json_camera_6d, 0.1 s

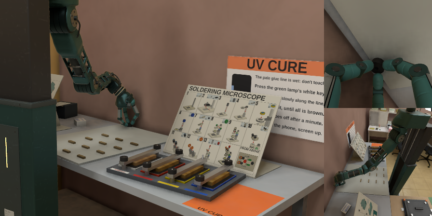R -167 73 2021, 14 92 36, -97 5 24, 17, tips 0 -18 150, 16 9 151, -14 8 149. Base. Camera 467, 2 -98 -18
{"arm": {"position": [-0.167, 0.073, 2.021], "rotation": [-0.203, 0.379, -0.903, -0.970, 0.050, 0.239], "gripper": 0.017, "thumb": [0.000, -0.018, 0.150], "index": [0.016, 0.009, 0.151], "middle": [-0.014, 0.008, 0.149]}, "base": [0.000, 0.000, 0.000]}

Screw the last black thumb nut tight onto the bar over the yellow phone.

{"arm": {"position": [-0.167, 0.075, 2.021], "rotation": [-0.203, 0.376, -0.904, -0.970, 0.049, 0.239], "gripper": 0.002, "thumb": [0.000, -0.016, 0.150], "index": [0.011, 0.006, 0.149], "middle": [-0.010, 0.006, 0.148]}, "base": [0.000, 0.000, 0.000]}
